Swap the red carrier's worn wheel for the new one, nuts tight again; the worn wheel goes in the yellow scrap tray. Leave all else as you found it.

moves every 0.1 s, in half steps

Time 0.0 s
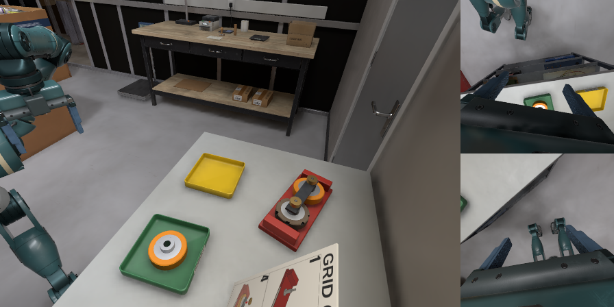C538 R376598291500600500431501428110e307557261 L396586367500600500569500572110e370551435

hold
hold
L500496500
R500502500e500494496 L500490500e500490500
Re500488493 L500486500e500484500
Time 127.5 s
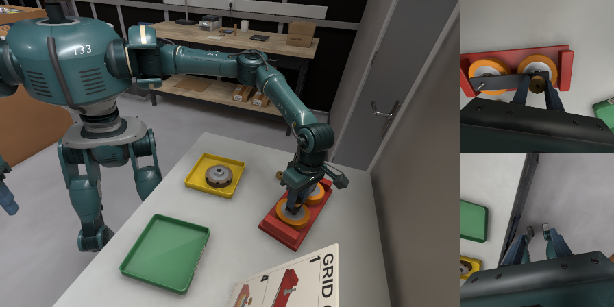C538 R391598324500600500403500475051e319529341 L549627358500600499416500445030e518556425

L500502500503610501500
L500500500503608501500
L499500498501608502500
L499500498501610502500
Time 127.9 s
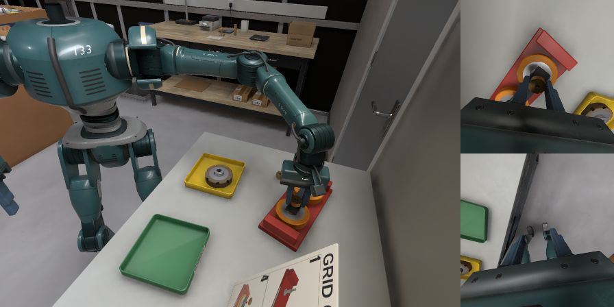C538 R391598324500600500403500475051e319529341 L549628358500600500405500532030e518557425

L499500498501610502500e497498499
L499500498501608502500
L499500498501608502500
L499500498501610502500
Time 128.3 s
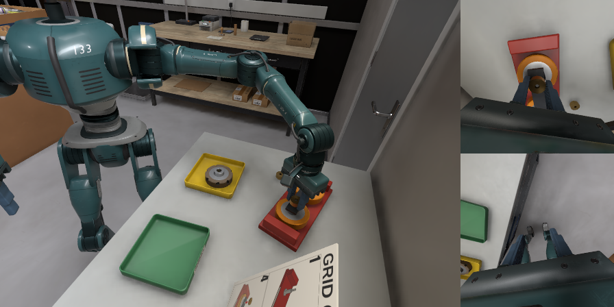C538 R391598324500600500403500475051e319529341 L549628358500600499457501590030e518557425

L499500498503610501500
L499500498503608501500
L499500498503608501500e501496494
L499500498503602501500
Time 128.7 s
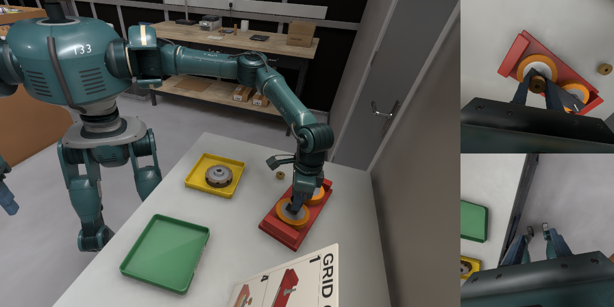C538 R391598324500600500403500475051e319528341 L549628358500600499526501597030e518557425

L499500498503564501500
L499500498503524501500
hold
hold
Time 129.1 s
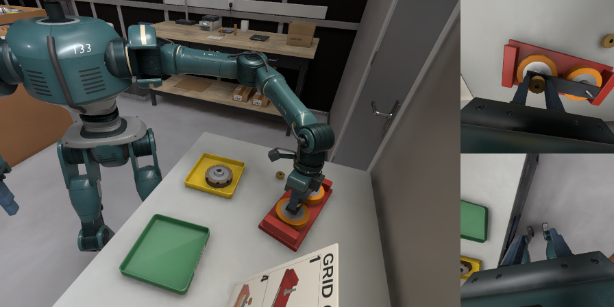C538 R391598324500600500403500475051e319528341 L549628358500600499561501579030e518557425

L499500498502500499510
L499500498502500499508
hold
hold
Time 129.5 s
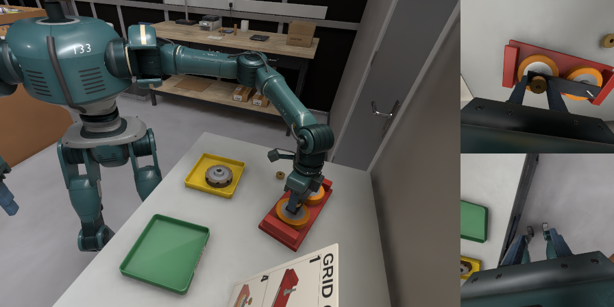C538 R391598324500600500403500475051e319528341 L549628358500600500561500579038e518557425

L501500502500492500500
L501500502500454500500
L500500500500414500500
L500500500500396500500
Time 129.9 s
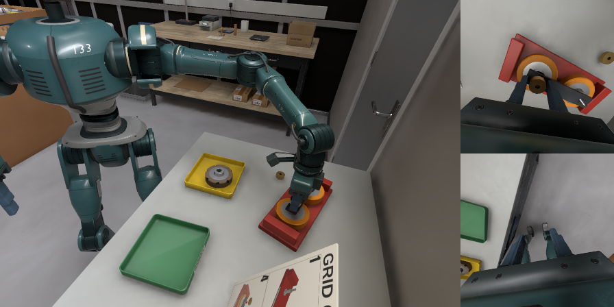C538 R391598324500600500403500475051e319528341 L549628358500600500533500594038e518557425

L500500500499392498500
Re501500502 L500500500499390498500e500494500
L500500500499390498500
L500498500499390498500
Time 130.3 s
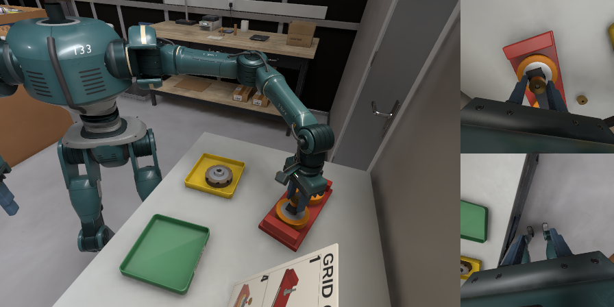C538 R391598324500600500403500475051e319528341 L549628358500600500464500593038e518557424

L500500500500392500500
L500502500500392500500
L500500500499392498500
L500498500499390498500e498494501
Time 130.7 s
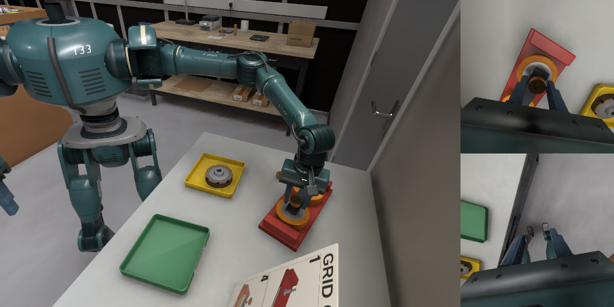C538 R391598324500600500403500475051e319528341 L549628358500600501408500539038e518557424

L500500500499390498500
L500500500499392498500
L500502500499392498500
L500500500499392498500
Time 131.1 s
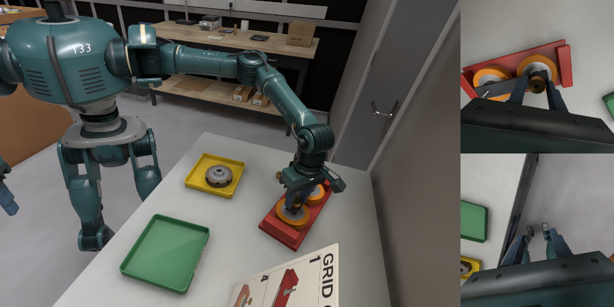C538 R391599324500600500403500475051e319528341 L549628358500600500413500451038e518556424

Re501500502 L500500500499390498500e499494498
L500500500500390500500
L500498500500392500500
L500500500499392498500
